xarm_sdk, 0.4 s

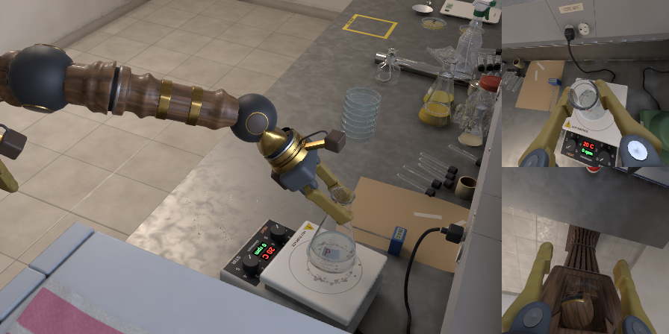R 361 54 1233, 0 0 -100, 0 -100 0, 100. L 760 395 1138, 70 21 -69, 29 -96 0, 33. Camera 893 -273 1716, -32 73 -61, 90 43 4
right.set_servo_cartesian([361.3, 53.7, 1232.8, 179.8, 0.1, 0.0])
right.set_gripper_position(850)
left.set_servo_cartesian([760.0, 395.5, 1137.7, 179.6, -46.5, 17.1])
left.set_gripper_position(277)

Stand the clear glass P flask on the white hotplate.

right.set_servo_cartesian([361.0, 53.4, 1232.7, 179.8, 0.0, 0.0])
left.set_servo_cartesian([760.0, 396.1, 1126.0, 179.6, -46.5, 17.1])
left.set_gripper_position(0)
